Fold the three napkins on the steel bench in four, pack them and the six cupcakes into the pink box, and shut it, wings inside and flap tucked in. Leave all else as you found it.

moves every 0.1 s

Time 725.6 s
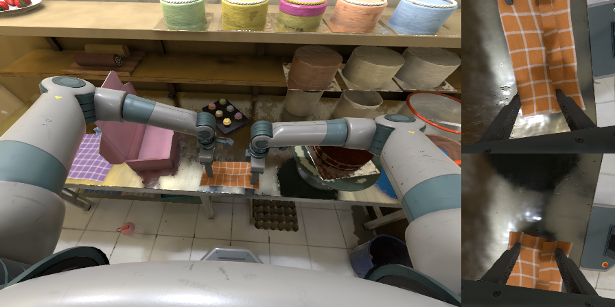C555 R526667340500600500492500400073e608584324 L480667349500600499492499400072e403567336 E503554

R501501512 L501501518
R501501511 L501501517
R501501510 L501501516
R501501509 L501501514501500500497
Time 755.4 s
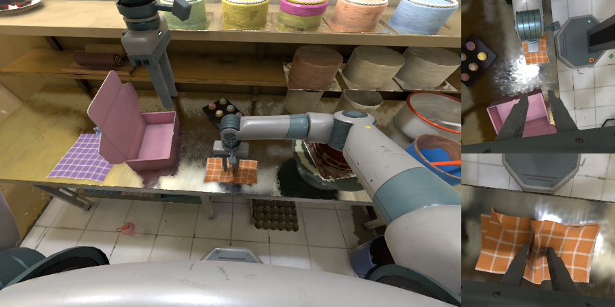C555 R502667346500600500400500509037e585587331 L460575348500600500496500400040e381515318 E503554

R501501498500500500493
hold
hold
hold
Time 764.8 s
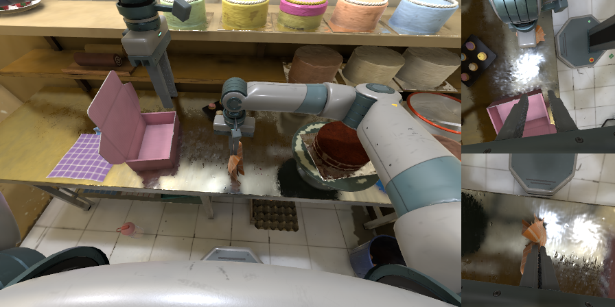C555 R505638348500600500400500509003e588569335 L460575348500600500496500400040e381516318 E503554

hold
hold
hold
hold
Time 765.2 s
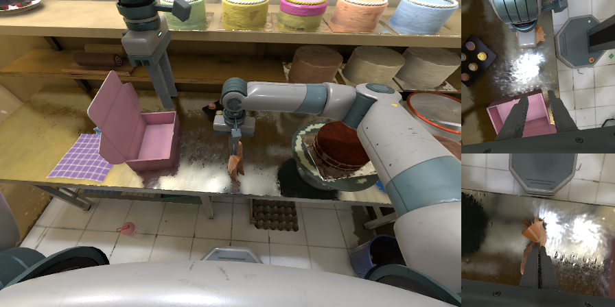C555 R505638348500600500400500509003e588569335 L460575348500600500496500400040e381515318 E503554

hold
hold
hold
hold
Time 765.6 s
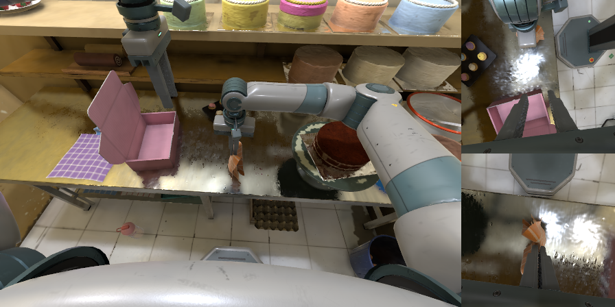C555 R505638348500600500400500509003e588569335 L460575348500600500496500400040e381515318 E503554

hold
hold
hold
hold
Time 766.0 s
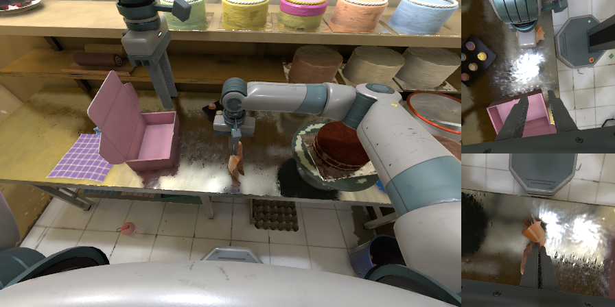C555 R505638348500600500400500509003e588569335 L460575348500600500496500400040e381515318 E503554

hold
R498500499
R496501499
R492503499
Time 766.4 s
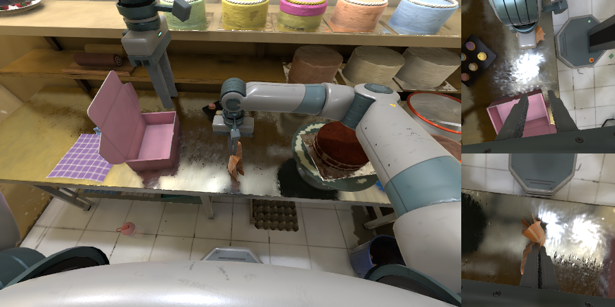C555 R504638348500600500400500509003e588570335 L460575348500600500496500400040e381515318 E503554

R490504499
R489506499
R488506499
R488508500501500499500
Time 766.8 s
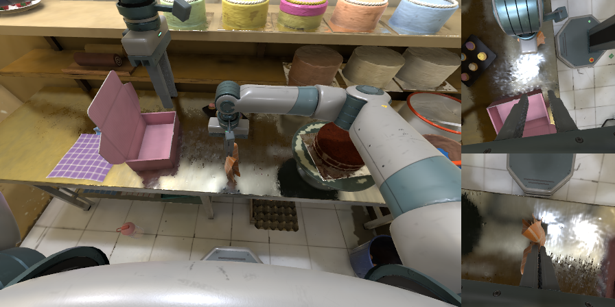C555 R500640348501600500400501509003e584571336 L460575348500600500496500400040e381515318 E503554

R488510501501500498500
R487513500500500496500e476502504
R487515500500500494500
R487517500500500493500
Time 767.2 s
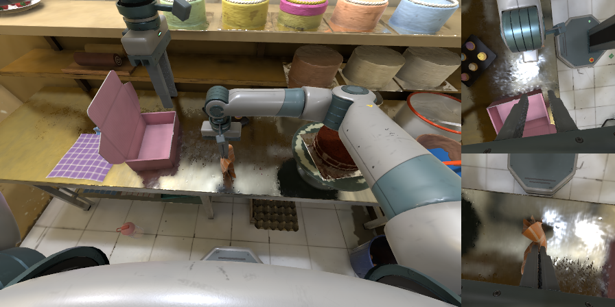C555 R495645349506600500401506509003e577572337 L460575348500600500496500400040e381515318 E503554

R487517501500500492500
R487518500500500491500
R486517500500500491500
R485517500500500491500
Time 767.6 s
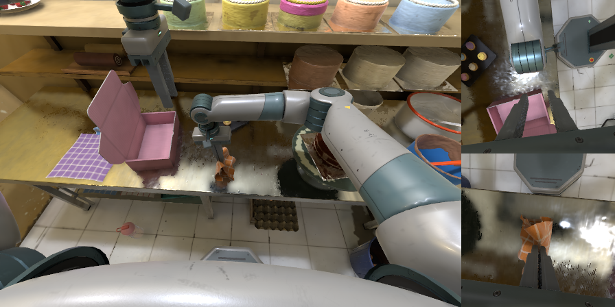C555 R490651349516599499402516509003e565574337 L460575348500600500496500400040e381515318 E503554

R485517500500500491500
R484517500500500491500
R484517500500500490500
R483516501500500490500
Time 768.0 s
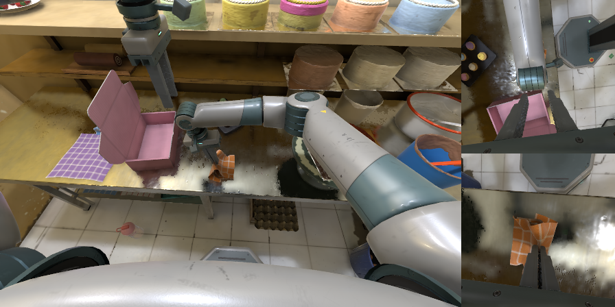C555 R485657349527596498404527509003e551576336 L460575348500600500496500400040e381515318 E503554

R483516500500500490500
R484515500500500491500
R486513500501500492500
R489510500501500493500
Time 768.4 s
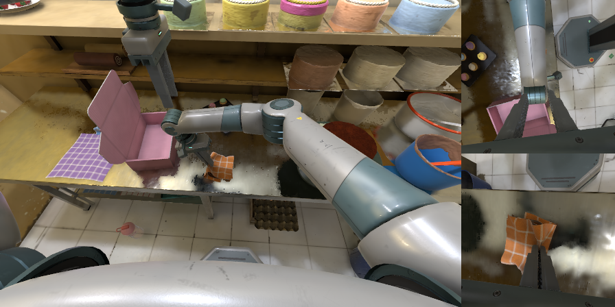C555 R479662350538593498408538509003e536579332 L460575348500600500496500400040e381515318 E503554

R492508500501499495500
R495505499
R498501499500500499500
hold
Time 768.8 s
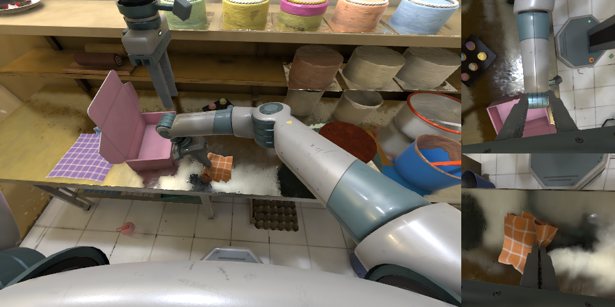C555 R478664350541591499409541509003e530580330 L460575348500600500496500400040e382515318 E503554

hold
hold
R500499499500500503510
R499499499500500507507
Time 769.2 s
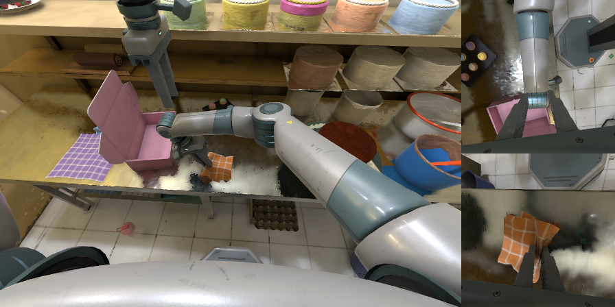C555 R477664350540592498409540509013e530580330 L460575348500600500496500400040e382515318 E503554

R499498499501500511500
R498497500501500513510
R497497500501500513500e528499507
R495498500501500513510
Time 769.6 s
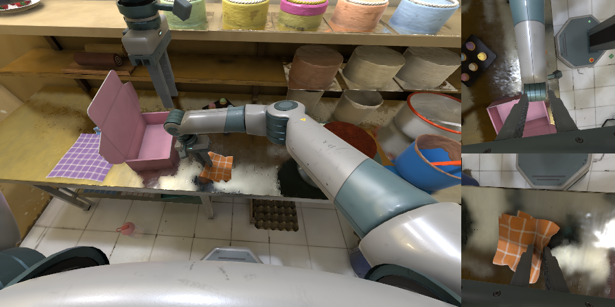C555 R476664350526597499404526509029e539580333 L460575348500600500496500400040e381515318 E503554

R493498499501500513500
R491499499500500514510
R490499500500500514500
R490499500500500514511
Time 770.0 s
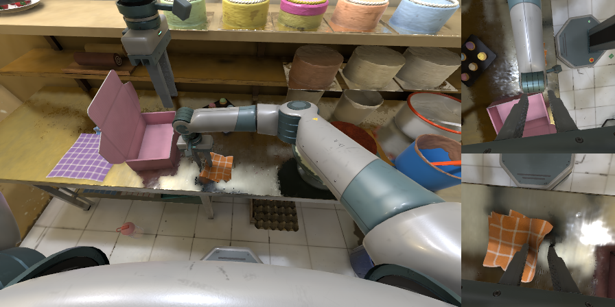C555 R473663350511599500401511509050e547581334 L460575348501600500496500400040e381515318 E503554

R490499500501500512500
R489500500501500509500
R487500500
R485499500500500503500
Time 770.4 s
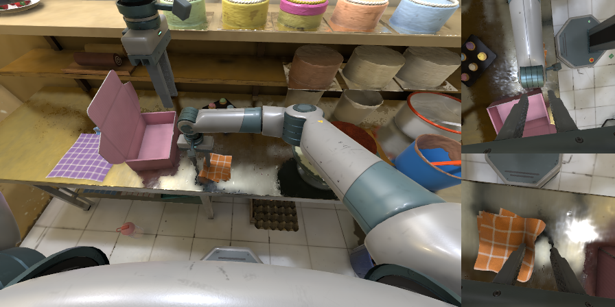C555 R469664351501600500400501509051e551584334 L460575348500600500496500400040e381515318 E503554

R486498500
R490496501
R495492500
R500487499
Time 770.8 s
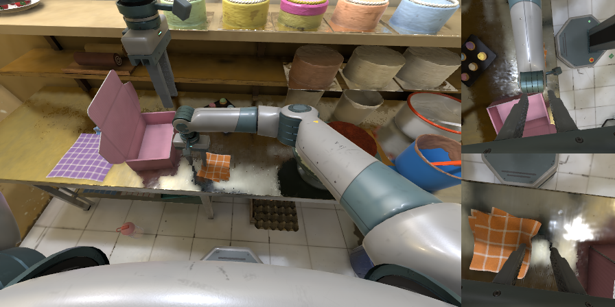C555 R465662351500600500400500509051e548584333 L460575348500600500496500400040e381515318 E503554

R505480499e505488504
R508474498e507484506
R509471498e509483506
R507475498e506486505
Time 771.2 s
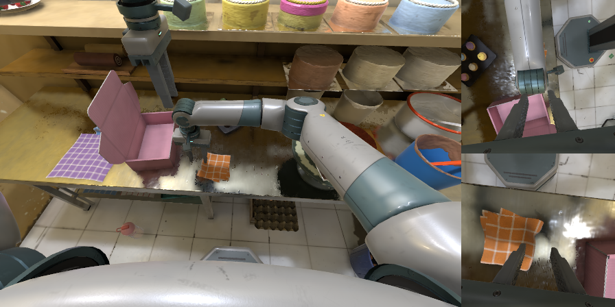C555 R467654351500600500400500509051e550579335 L460575348500600500496500400040e381515318 E503554

R505484499
hold
hold
hold
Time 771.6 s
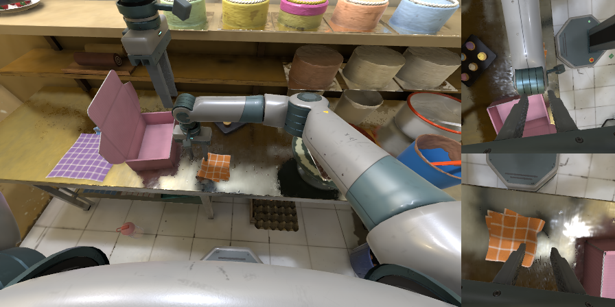C555 R468652351500600500400500509051e552577336 L460575348500600500496500400040e381515318 E503554

R511496497
R522492495
R536487494
R544484493
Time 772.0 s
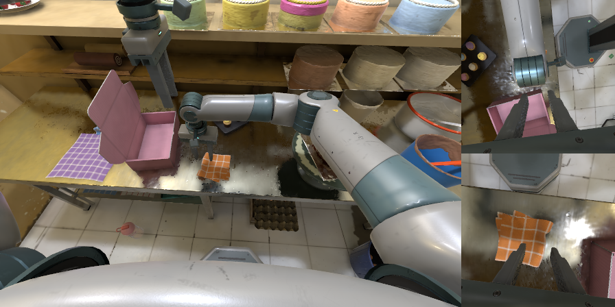C555 R475649350500600501400500509051e558576337 L460575348501600500496500400040e381515318 E503554

R549482492
R551480492
R550478492e547485499
R547476492
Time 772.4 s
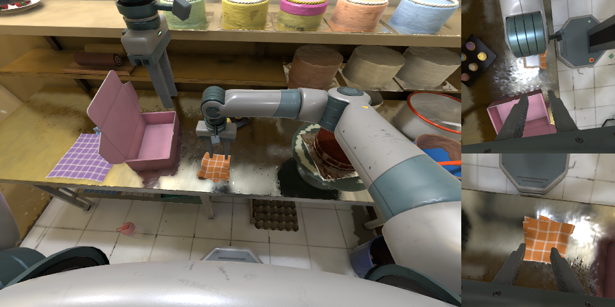C555 R492643348499600501400499509051e574573337 L460575348500600500496500400040e381515318 E503554

R544474491
R540471491
R538466491
R536462491
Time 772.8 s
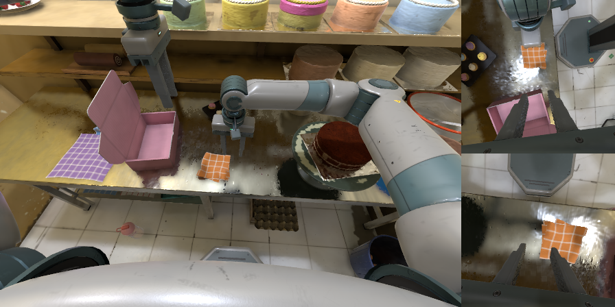C555 R505633345499600501400499509051e588567336 L460575348500600500496500400040e381515318 E503554

R536458491
R534455491
R531453491
R528453491
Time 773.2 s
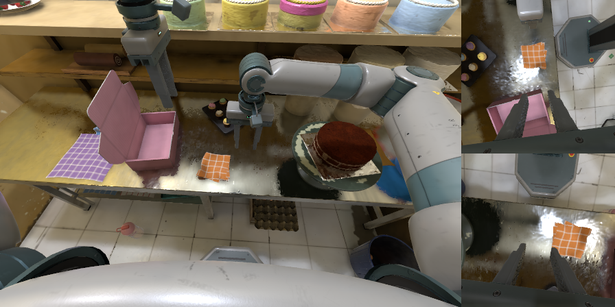C555 R516618343499600501400499509051e599558333 L460575348500600500496500400040e381515318 E503554

R523454492
R519455493
R515457494e512471495
R512456494499499499500
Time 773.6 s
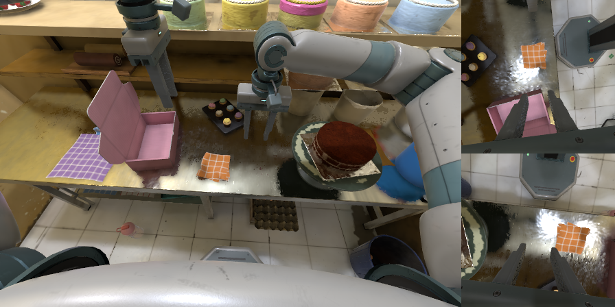C555 R522603341500600500400500509051e606549331 L460575348500600500496500400040e381515318 E503554

R510456494
R508454495500498499500e505463495
R507455495500498500500e505459493
R506455495500497500500e505460492
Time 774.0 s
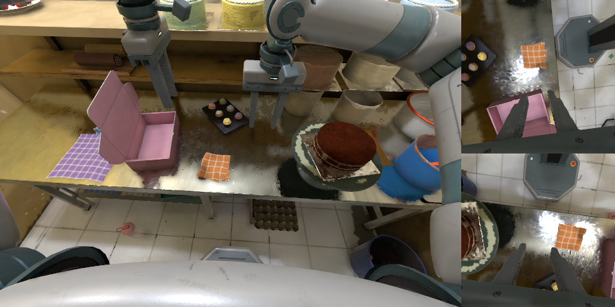C555 R525588339500600500400500507051e608537329 L460575348500600500496500400040e381516318 E503554

R506459495e503469493
R505463496500498500500e502469492
R504470497500498500500e502471492
R503477497e502476493
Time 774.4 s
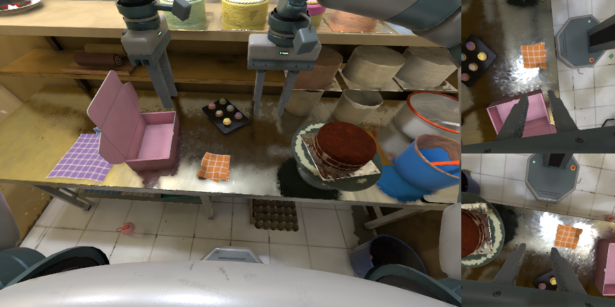C555 R527576339500600500400500504051e609525326 L460575348500600500496500400040e381515318 E503554

R502486497e502485495
hold
R501497499
hold
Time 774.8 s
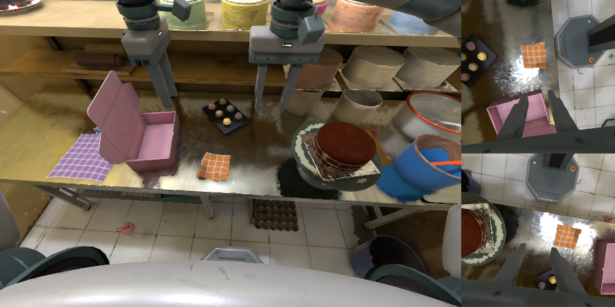C555 R527574338500600500400500504051e609521325 L460575348500600500496500400040e381515318 E503554

hold
hold
B500501500
B500506500
B499512500
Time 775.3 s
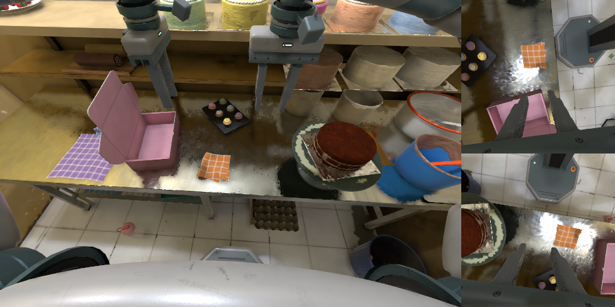C555 R527574338500600500400500504051e609521325 L460575348500600500496500400040e380515318 E503554

B499519499
B499526500
B499533500
B498539500
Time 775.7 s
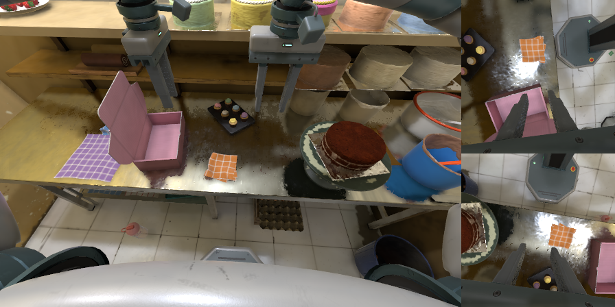C555 R527574338500600500400500504051e608521325 L460575348500600500496500400040e380515318 E503554

B498544499
B498549499
B497554499
B497559499
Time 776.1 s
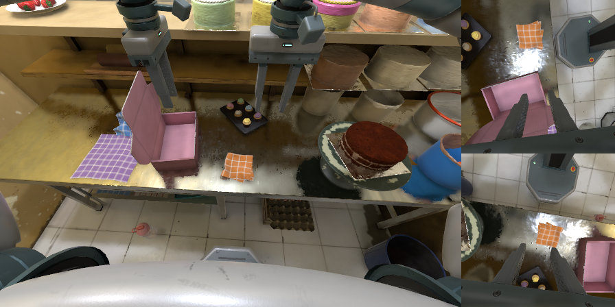C555 R527574338500600500400500504051e609521325 L460575348500600500496500400040e380515318 E503554

B497563500
B497567500
B497570500
B497573499
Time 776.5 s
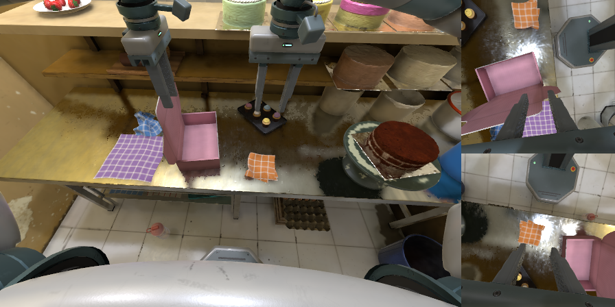C555 R527574338500600500400500504051e609521325 L460575348500600500496500400040e380515318 E503554

B497575499
B496577499
B496578499
B496578499
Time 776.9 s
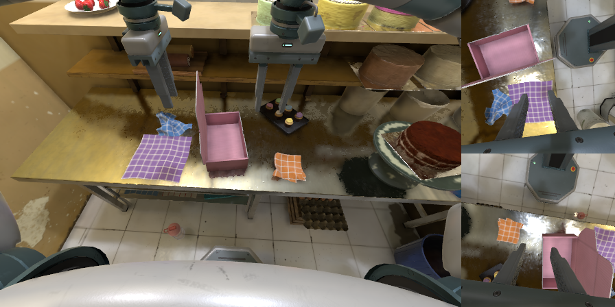C555 R527574338500600500400500504051e609521325 L460575348500600500496500400040e381515318 E503554

B496577499
B496576499
B497575499
B497574499
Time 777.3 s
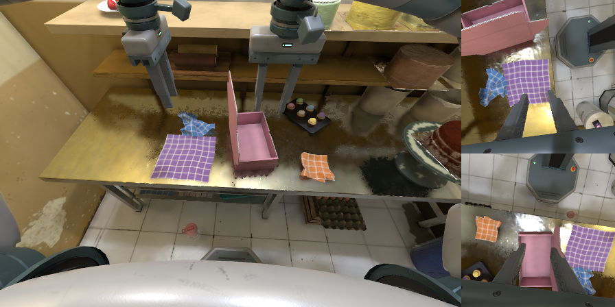C555 R527574338500600500400500504051e609521325 L460575348500600500496500400040e381515318 E503554

B497571499
B497568500
B497564500
B497560500
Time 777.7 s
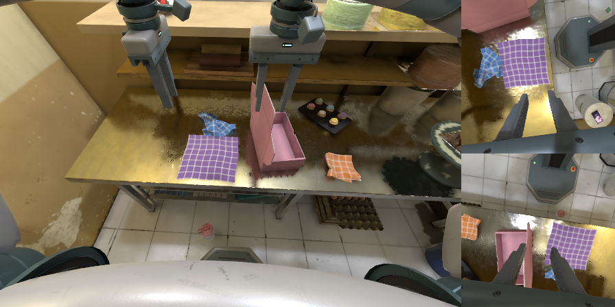C555 R527574338500600500400500504051e610521325 L460575348501600500496500400040e381515318 E503554

B497555499
B498550499
B498544499
B498539500
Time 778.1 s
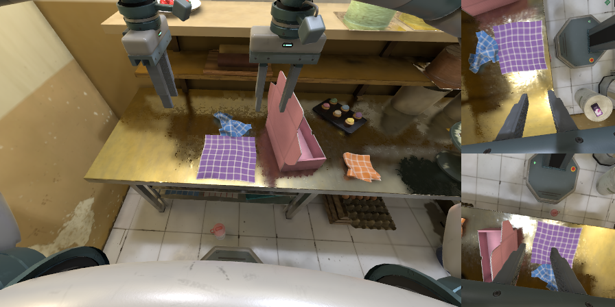C555 R527573338500600500400500504051e610521325 L460575348501600500496500400040e382515318 E503554

B498533500
B499527500
B499520499
B499513500
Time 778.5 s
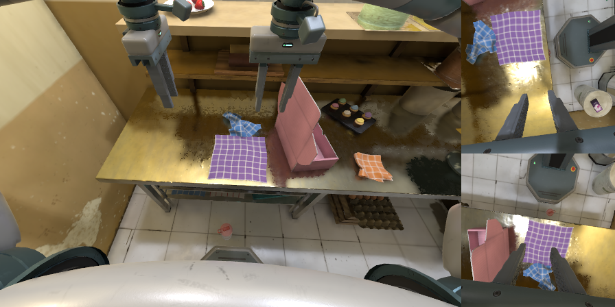C555 R527574338500600500400500504051e610521325 L460575348501600500496500400040e382515318 E503554

B500506500
hold
hold
hold
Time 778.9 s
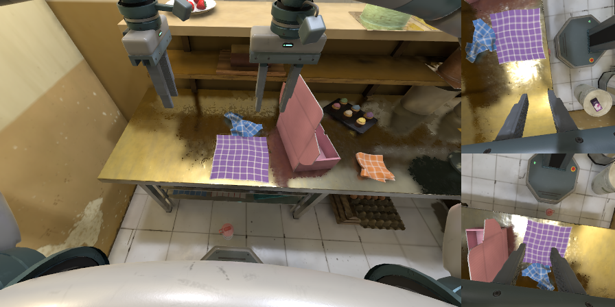C555 R527574338500600500400500504051e609521325 L460575348500600500496500400040e381515318 E503554

hold
hold
Re500497499
Re501486495
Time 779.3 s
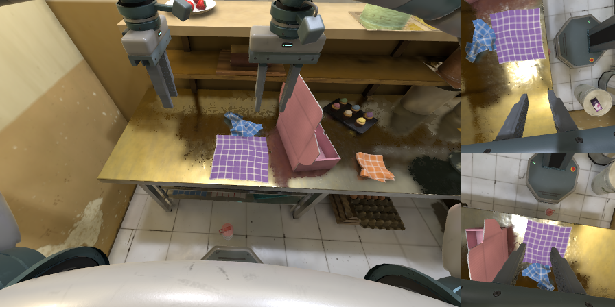C555 R527574338500600500400500504051e609520325 L460575348500600500496500400040e381515318 E503554

Re502474490
Re501465486
Re500463484
Re498462483
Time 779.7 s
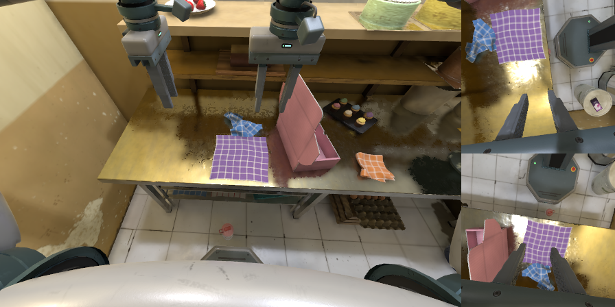C555 R527574338500600500400500504051e610510321 L460575348500600500496500400040e381516318 E503554

Re496463483
Re493463483
Re492464483
Re492471486
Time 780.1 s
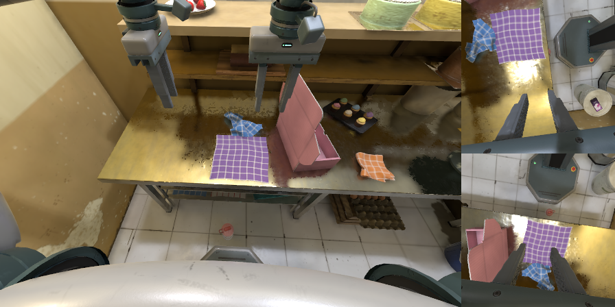C555 R527574338500600500400500504051e608497315 L460575348500600500496500400040e381515318 E503554

hold
hold
hold
hold
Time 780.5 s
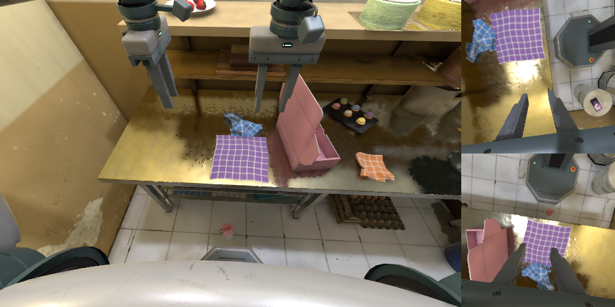C555 R527574339500600500400500504051e607493313 L460575348500600500496500400040e381516318 E503554

R499504499 L503504502500497500500
R497509498501500500500 L506509506500494500500
R494515498502500500500 L509515510500490500500
R492518499503500500500 L510518513500488500500
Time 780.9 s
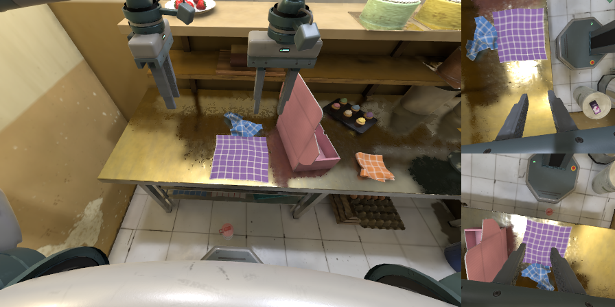C555 R526576339500600501400500504051e606493314 L461578350500600500502500400040e382517320 E503554

R491521499503499500500 L512521515500486500500
R490523498503499500500e488505509 L513523517501485500500
R489526498503499500500 L514526518501484500500
R489527498503500500500 L515527519501483500500
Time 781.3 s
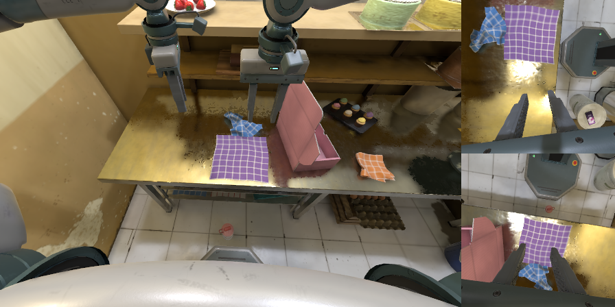C555 R522584338501600504400500503051e602495316 L465585356500600500519500402040e387520324 E503554

R489528498504500500500 L516529520500482500500
R488529499504500500500 L517530521500481500503
R489531498504499500500 L517531522501480500500e522513516
R489531499504499500500 L518532522501480500500e522513515
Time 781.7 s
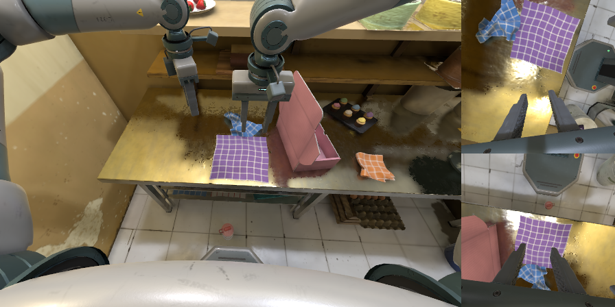C555 R519594338501600508400501503051e597498320 L471596363500600499540499408043e393524329 E503554

R490531498 L518532521501480500500
R491531498503500500500 L519532520501480500500
R492530499503500501500 L519531519501481500500
R494529499504500501500e487514511 L519532517501482500500
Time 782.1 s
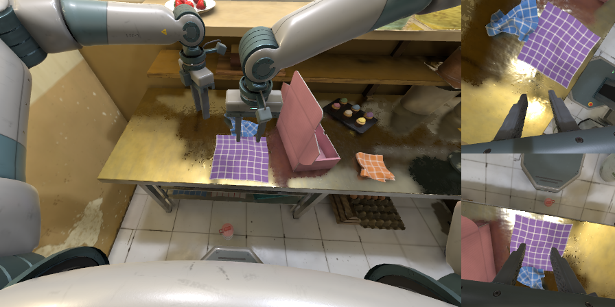C555 R515605338501599512400501503051e592503325 L477607371500600500560500420043e401529334 E503554

R496529499 L518531515501483500500
R497529499503500500500 L518530513501484500500
R497531499503500500500 L518528512501484500500
R497532499 L520529511500485500500
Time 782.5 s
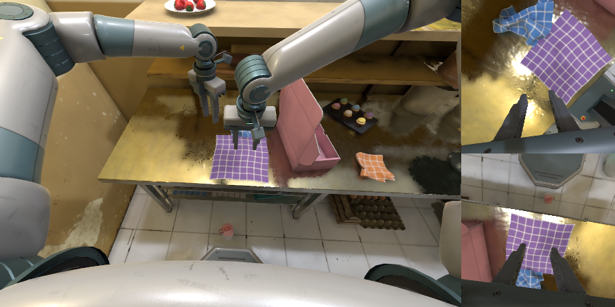C555 R514615338501599515400500502051e588508328 L483618376500600500575500434043e408535338 E503554

R497533499503501500500 L521530510500485500500
R498534500503501500497e487524512 L522532509500485500500
R498535500503501500500e486523511 L524532509501484499500
R498536500503501500500 L525533509501484499500
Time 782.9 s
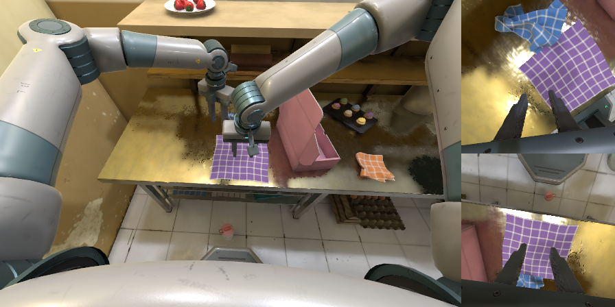C555 R513627338501598518400500503048e583515332 L490629380500600499586500448043e417541341 E503554

R498536500503501500500 L526534508501485500500
R498535500503501500500 L527534508501485500500
R499535501 L526534507501485500500
R498534500502501500500 L526533507501485500500
